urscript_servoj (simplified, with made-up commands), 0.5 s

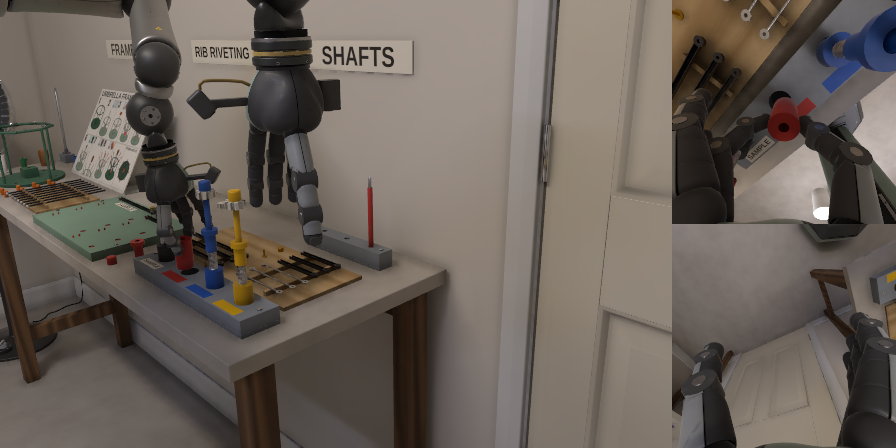R joints -39 133 22 112 -55 21 52, 483 -373 274, 0 0 -100, 0 100 0, 126, tips 0 -75 145, 23 74 147, 0 74 147, -23 74 147. L joints 87 24 -116 119 -67 -22 -117, 397 94 93, 11 0 -99, -48 -88 -5, 24, tips 0 22 144, 23 -79 145, 0 -20 146, -23 -86 142. Torso joints 832. Base. Camera 325 -989 465, 30 90 -32, 94 -33 -4
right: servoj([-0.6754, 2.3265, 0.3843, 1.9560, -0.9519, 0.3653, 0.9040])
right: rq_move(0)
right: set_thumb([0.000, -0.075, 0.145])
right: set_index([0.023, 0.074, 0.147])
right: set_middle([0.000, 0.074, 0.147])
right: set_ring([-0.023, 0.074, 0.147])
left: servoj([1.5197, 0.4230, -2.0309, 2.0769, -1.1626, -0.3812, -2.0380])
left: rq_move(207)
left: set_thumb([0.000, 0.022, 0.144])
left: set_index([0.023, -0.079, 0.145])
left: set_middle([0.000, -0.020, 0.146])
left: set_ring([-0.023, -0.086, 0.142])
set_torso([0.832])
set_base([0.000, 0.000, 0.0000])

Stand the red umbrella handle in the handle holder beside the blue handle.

right: servoj([-0.6784, 2.3266, 0.3844, 1.9560, -0.9501, 0.3628, 0.9046])
left: servoj([1.4879, 0.4265, -2.0726, 2.0097, -1.0953, -0.4013, -2.1172])
left: rq_move(237)
left: set_thumb([0.000, 0.012, 0.141])
left: set_middle([0.000, -0.005, 0.141])
set_torso([0.834])
set_base([0.000, 0.000, 0.0002])
